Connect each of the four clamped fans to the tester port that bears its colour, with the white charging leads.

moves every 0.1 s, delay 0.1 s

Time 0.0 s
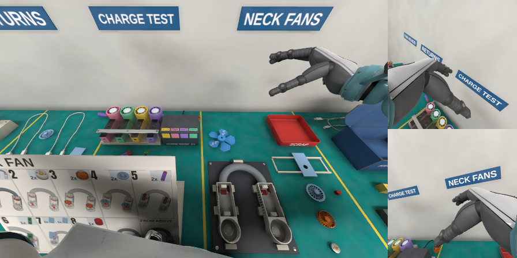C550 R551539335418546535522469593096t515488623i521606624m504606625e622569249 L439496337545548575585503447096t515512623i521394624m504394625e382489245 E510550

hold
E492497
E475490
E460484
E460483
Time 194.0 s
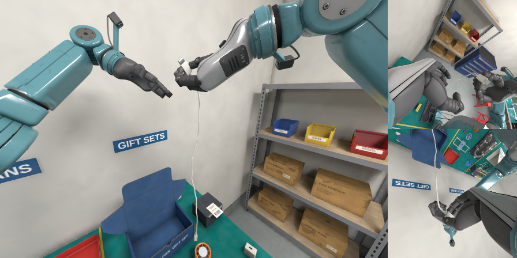C517 R498485332443488581435568465012t516534624i521561625m504561625e591517285 L481499336569538438460449424028t516483607i516423608m506456574e414516297 E506517

R511488510490512510500e502489493 L509519499512497514500
R511488510490512510500 L510520500512498515500
R511487510491512510500 L510519499512499515500
R511487510491511511500 L510519499513500514500
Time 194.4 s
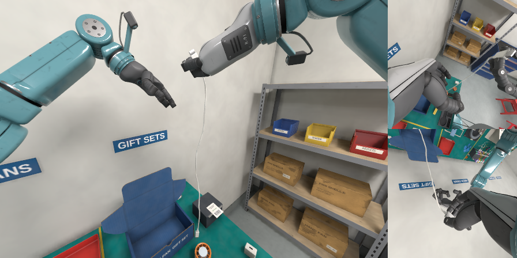C517 R503480337460494591421552469012t516534624i521561625m504561625e591512283 L484508336560562449474456414028t516483607i516423608m506456574e414514296 E506517

R511487510492511512500 L509519499513501514500
R511488510492511512500 L509519499513502514500
R511488510492511512500 L510518499513503513500
R511488510492510512500 L510518499513504513500
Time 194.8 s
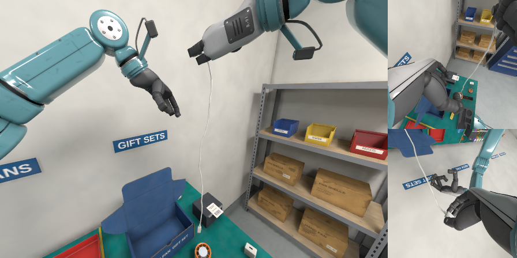C517 R509474342478501597408532478012t516534624i521560625m504561625e590509281 L488518337542583464480470407028t516483607i516423608m506456574e415513296 E506517

R511488511492510512500 L509518499512504513500
R511487511492510513500 L510519498512505513500e505494499
R511487510493510513500 L510519498513506513500
R511487510493510514500 L510518498513506513500
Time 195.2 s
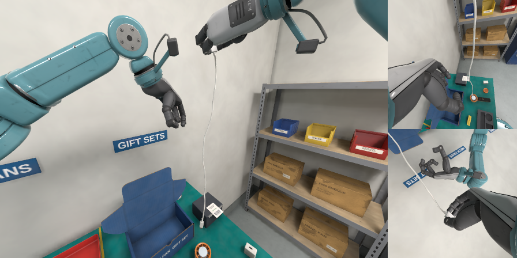C517 R513470346490509599402514488012t516534624i521560625m504561625e589507280 L491525337524594476478481404028t516483607i516423608m506456574e417511296 E506517

R511488511494510514500 L509518499513507513500
R511488512494509514500 L509519499512507512500
R512488511494509514500 L509519498512508512500
R512487511495509515500 L509519498512508512500
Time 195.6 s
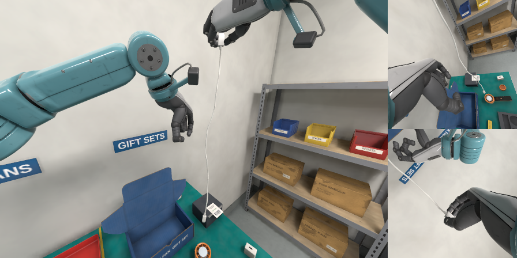C517 R519465352502520598401490504012t516534624i521560625m504561625e587504280 L494534337502600495469496405028t516483607i516423608m506456574e420511296 E506517

R512487511495508515500 L509518498512509511500
R512487511495508515500 L509519498512510511500
R511488510496508514500 L509519498512510511500
R509490509497507512500e496494496 L508519498512510511500
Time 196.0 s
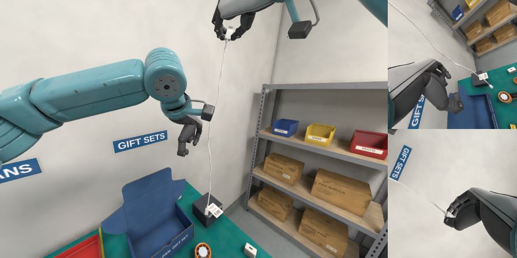C517 R524460356508527596405472515012t516534624i521560625m504561625e584503279 L497541337487599511458505409028t516483607i516423608m506456574e422511298 E506517

R507492506498505509500 L508519498512510510500e506499501
R505495504499503506500 L508519498512510510500e506499501
R502498502499501503500 L508519498512511510500e506501502
L508520499512511510500e506503503
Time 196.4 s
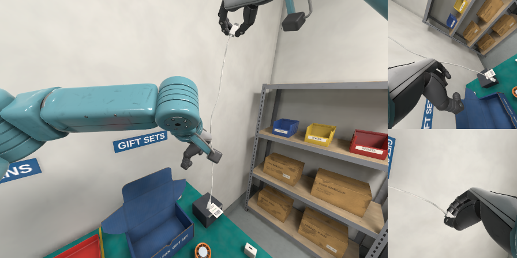C517 R527458358510531594410462522012t516534624i521560625m504561625e583501279 L500549337475592531444513418028t516483607i516423608m506456574e425511298 E506517

L508520499512511509500
L507520498512511509500
L507520498512512509500
L507520498512512509500
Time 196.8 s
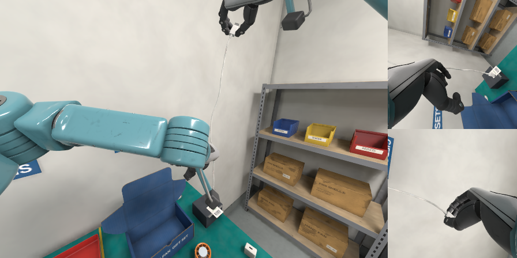C517 R526458358510532594410462522012t516534624i521560625m504561625e583501278 L503557337470580551429517432028t516483607i516423608m506456574e428513300 E506517

L506520498512512509500
Rt502516495i499490496 L506520498512512508500
L506520498512512508500
L506520498512512508500e507507504
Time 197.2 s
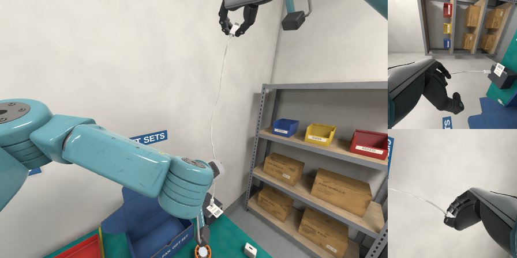C517 R526458358510532594410462522012t516534624i521560625m504560625e583501278 L507566337472564572415517451028t516483607i516423608m506456574e430516302 E506517

L506520499512512507500e507508504
L506521499512512507500e507510505
R500499500 L506521499513512506500e506512506
L506521499513512506500e507515506
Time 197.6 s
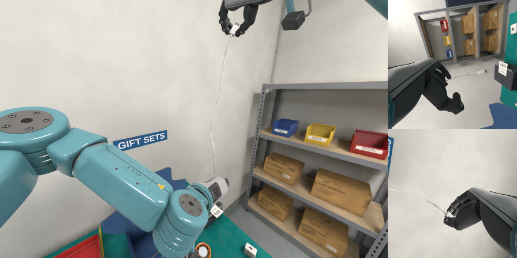C517 R526458358510532594410462522012t516534624i521560625m504560625e583501278 L509573337479549585407515468028t516483607i516423608m506456574e433520304 E506517

L506522499513512506500e507515506
L506521500514512506500e506515506
L506521500514512505500e503521507
L505521500514513504500e495530507
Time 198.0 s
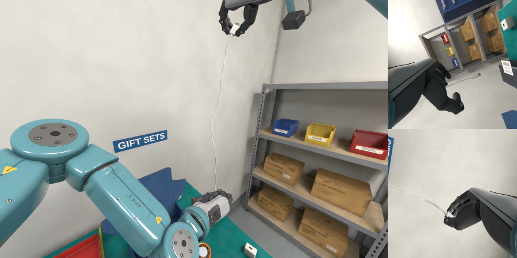C517 R526457358510532594410462522012t516534624i521560625m504560625e583501278 L512581337491529595401511487028t516483607i516423608m506456574e436528307 E506517

L505522500514513504500e488537507
L505521501514512504500e486539505
L505519500513511504500e488534502
L504518500512510504500e490530500
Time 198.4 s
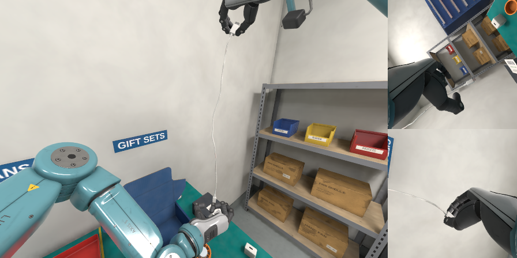C517 R526458358510532594410462522012t516534624i521560625m504560625e583501278 L515591337509507599401505509028t516483607i516423608m506456574e431543309 E506517

L503513500509508503500e492522499
L502509500505505502500e493515499
L501504500503503501500e497505500
Le499501500
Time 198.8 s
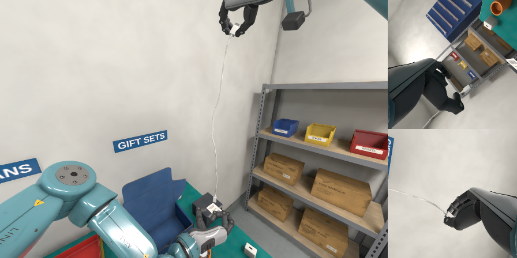C517 R527457358510532594410462522012t516534624i521560625m504560625e583501278 L517594337517498598402500517028t516483607i516423608m506456574e428550309 E506517

hold
hold
hold
hold
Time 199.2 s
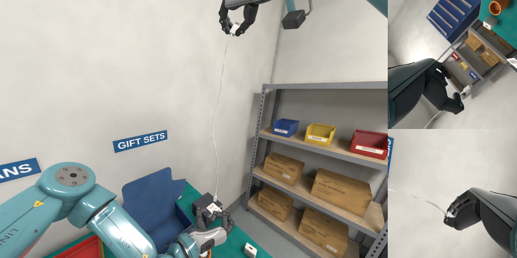C517 R526457358510532594410462522012t516534624i521560625m504560625e583501278 L517594337518498598402500518028t516483607i516423608m506456574e428550309 E506517

hold
E497513
E492539
E486570
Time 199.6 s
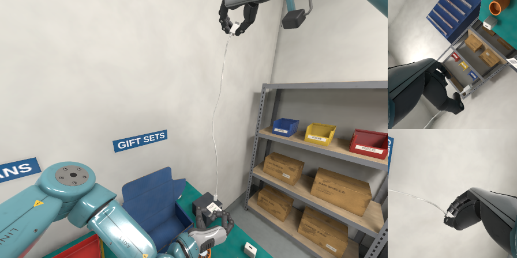C519 R526457359509532594410462522012t516534624i521560625m504560625e583500279 L516594338517498599401500517028t516483607i516423608m506456574e428549308 E505519

E482592
E481594
E485574
hold
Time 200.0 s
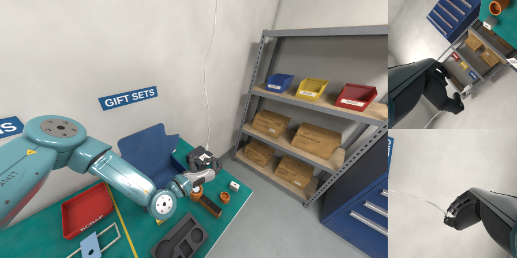C542 R515449364502532595409462515012t516534624i521560625m504560625e578492289 L507586342509498600400500509028t516483607i516423608m506456574e421541306 E501542

hold
hold
hold
hold
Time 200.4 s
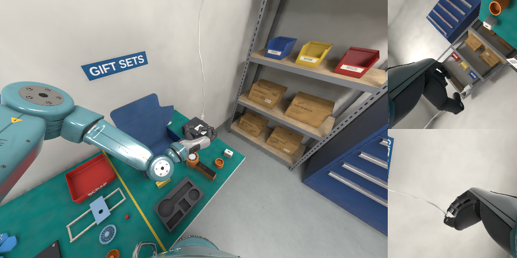C546 R513447365500532595409462513012t516534624i521560625m504560625e578491291 L506584343508498600400500508028t516483607i516423608m506456574e420540305 E500546

hold
hold
L498505499498498502500t501494499i500505500
L496510499497496503500e497509499
L496510505497496503500i501505500e493515497
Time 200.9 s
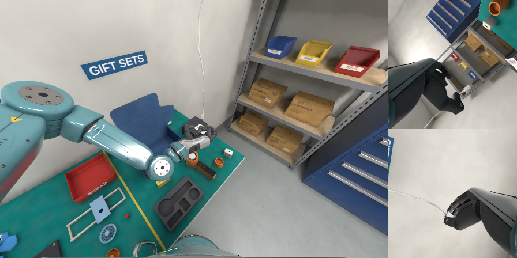C546 R513447365500532595409462513012t516534624i521560625m504560625e578491291 L505587343505500600400498505022t516479607i516427608m506456574e420541305 E500546

L496508513498497502500i500505500e492513497
L498504517i500504500e492511497
L500502515i500503500e495507498
L500500509500500501500t500501500i501503499e498502499
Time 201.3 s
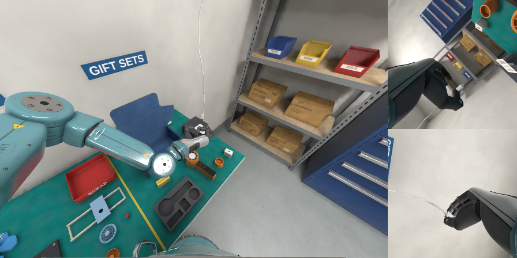C546 R513447365501532595409462513012t516534624i521560625m504560625e578491291 L504589349502502600400496502018t517476606i517432608m506456574e417546304 E500546

Lt500498499i501505498m500500498
Lt500499500i500501500m500500501
Lt500497500i500502500m500501500
Li499497501m500500502
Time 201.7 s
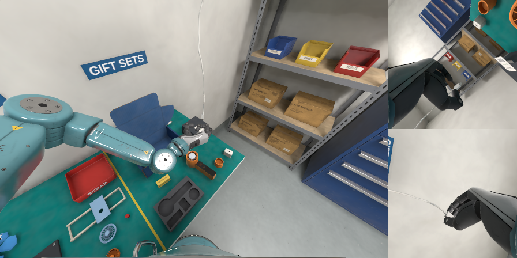C546 R513447365500532595409462513012t516534624i521560625m504560625e578491291 L504589349502502600400495502015t517475606i518434607m506456574e417546304 E500546

L501500501
L503497506500502499500
L506494511499505499500
L508492516499506499500
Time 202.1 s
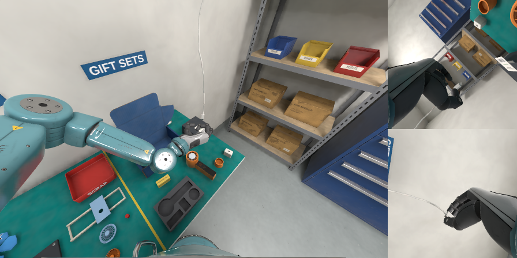C546 R513447365500532595409462513012t516534624i521560625m504560625e578491291 L505588351504502600400496504015t517474606i517432608m506456575e417545304 E500546

L509492518499506499500
L507495516499504499500e503494501
L504498513e503496501
L502500511500501500500e503499501
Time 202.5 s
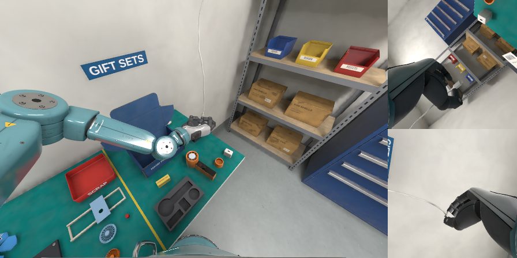C546 R513448365500532595409462513012t516534624i521560625m504560625e578491291 L508586359511504599401497511015t517474606i517432608m506456575e418543304 E500546

L502500510
L501500506
hold
L500500500
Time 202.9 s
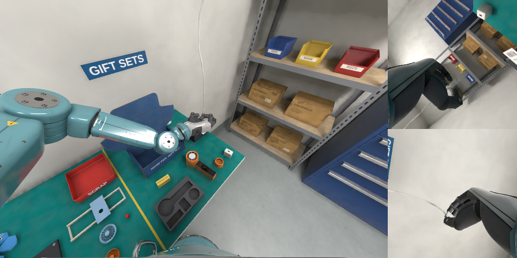C546 R513448365500532595409462513012t516534624i521560625m504560625e578491291 L509586361512504599401497512015t517474606i517432608m506456575e418543305 E500546

Rt500516495
hold
L501500501501496500500
L501500502502492500500
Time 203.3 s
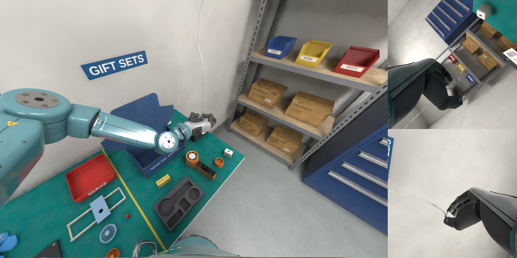C546 R513448365500532595409462513012t515533624i521560624m504560625e578491291 L509586361511503599401497511015t517474606i517432608m506456575e419543305 E500546

L501500501502494500500
hold
L500500500
hold
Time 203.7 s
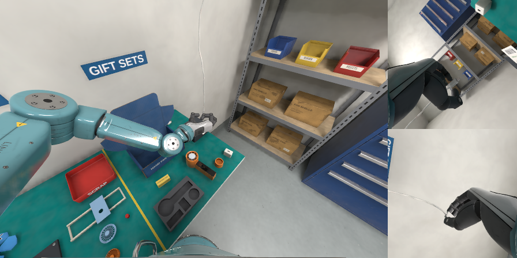C546 R513448365500532595409462513012t515533624i521560624m504561625e578491291 L509585362505501600400497505015t517474606i517432608m506456575e421544305 E500546

Lt500498500i500503500
Lt501495500i501505500
hold
Li501505500
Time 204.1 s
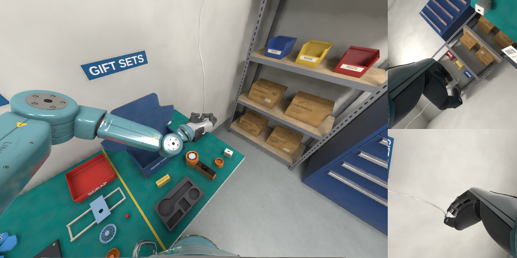C546 R513448365500532595409462513012t515533624i521560624m504561625e578491291 L509586362505501600400497505011t517471606i518435608m506456575e421544305 E500546

Rt502516494 Li500505500
Li500505500
Lt500498500i500505500
Lt500497500i501505500
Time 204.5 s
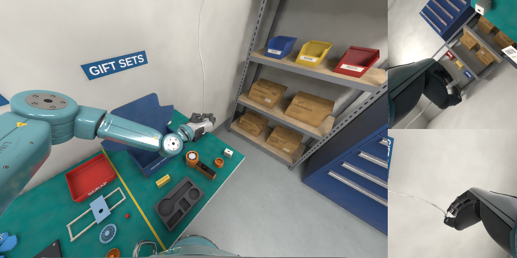C546 R513448365500532595409462513012t516534624i521560624m504560625e578491291 L509586362505501600400497505005t518468606i518440608m506456575e421544305 E500546

Lt500496500i501505500
Lt500499499i500502498m500500499
Lt501493496i501507495m500500497
Lt501487493i502512492
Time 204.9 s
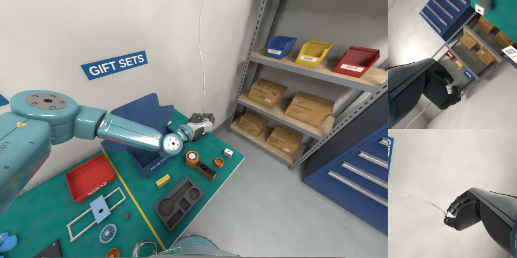C546 R513448365500532595409462513012t516534624i521560624m504560625e578491291 L509586362505501600400497505002t518467606i519443607m506456574e421544305 E500546

Lt502486492i503513492m500500497
Lt501486493i502514492m500500497
Lt502486493m500500497
Lm500500497
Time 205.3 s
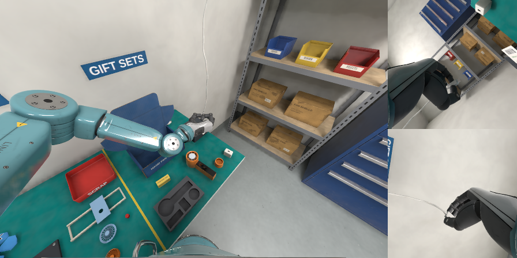C546 R513448365500532595409462513012t516534624i521560624m504560625e578491291 L509586362505501600400497505000t517465605i519444607m506456570e421544305 E500546

Lt503486493m500500497
hold
Lm500500497
R500501500
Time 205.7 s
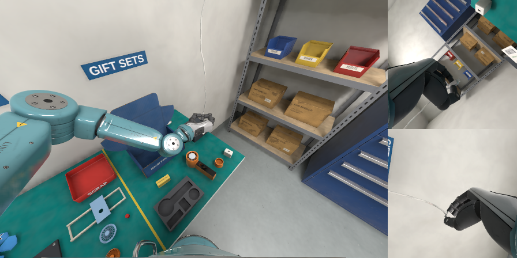C546 R513448365500532595409462513012t516534624i521560624m504560625e578491291 L509586362505501600400497505000t517465605i520444607m506456567e421544305 E500546

R500507499498500500500 L498498499498498498500m500500497
R500515498495498501500 L496496499497496496500
R500527496491496501500 L492494498495494493500
R500537495488495500500 L489492497493492491500m500499498
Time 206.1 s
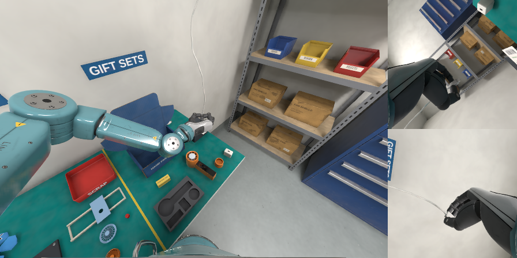C546 R513452364498536593409462513012t516534624i521560624m504560625e580494292 L507585361501504600400501501000t517465605i520444607m506456564e420544305 E500546

R499545493485494500500 L487490496491490489500e493497498
R499549493484493501500 L486489496490489488500
R500550493483493501500 L485488496490489488500
R500550493483493501500 L485489496490489488500
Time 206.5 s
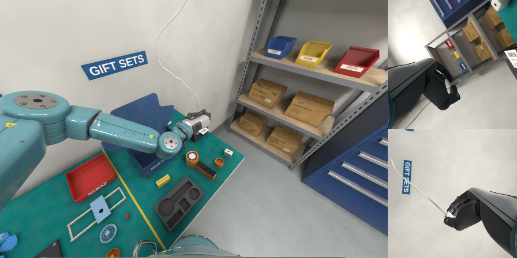C546 R513475360489558581407464513012t516534624i521560624m504560625e587503295 L500581359487521597403518483000t518465605i520444607m506455562e416544304 E500546

R498550493483494501500e514522504 L485488497491489487500
R498551493483494501500e513523504 L485488497491489487500
R499551493483493502500e511523505 L484488496491489487500
R499550494484493502500 L484488496491490487500
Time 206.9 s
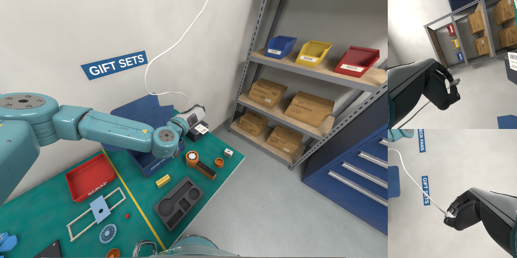C546 R512495357482573566407466513012t516534624i521560624m504560625e593512297 L494576358478535591411531467000t518465605i520444607m506455562e413544303 E500546

R499551494484494502500 L484488496490490487500
R499551494483494502500 L483488497490490487500e490495496
R499551494483493502500 L482487497491490487500e491493496
R499551494483493502500 L482487497491490487500
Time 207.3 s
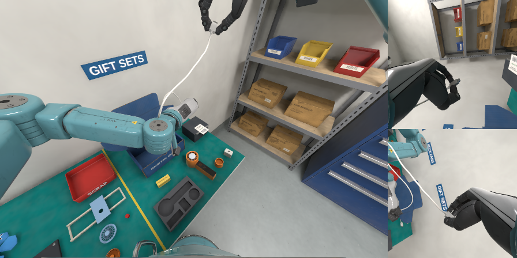C546 R511517353475586544407466512012t516534624i521560624m504560625e596524299 L487572356474552581424541450000t518465605i520444607m506455562e408542301 E500546

R499552494483494502500 L482487496491490487500
R499551494483494502500 L481487496491490487500
R499548494485494502500e501525501 L480487496491490486500
R499543495486495502500e500523500 L480487497491490486500
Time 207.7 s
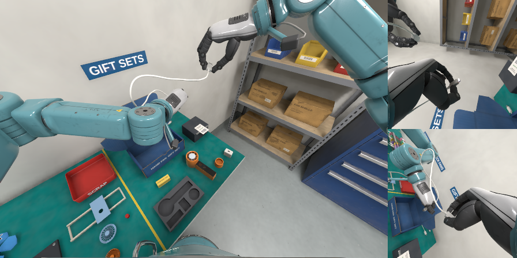C546 R511539350469593520407466512012t516534624i521560624m504560625e597536300 L479567353475567570442547434000t518465605i520444607m506455562e402540298 E500546

R499533496489496502500e499519500 L480486496490491486500
R499523497492497501500e498512501 L479486496490491486500
R500512499 L478486496491491486500
R500504500 L478486496491491487500
